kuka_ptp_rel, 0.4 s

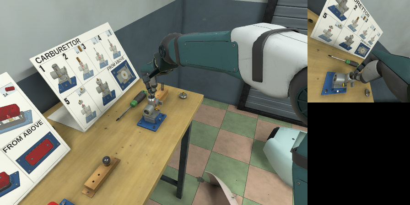R joints -12 15 95 30 -7, 641 131 140, 9 -6 -99, 95 29 7, 0, tips 15 38 125, 16 54 126, 6 43 73. Torso joints 469. Base. Camera 50 264 549, 77 -19 -60, -24 -97 -1

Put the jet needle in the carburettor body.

PTP_REL {A1 -0.02, A2 0.29, A3 0.97, A4 -1.26, A5 0.01}
GRIP(0.2)
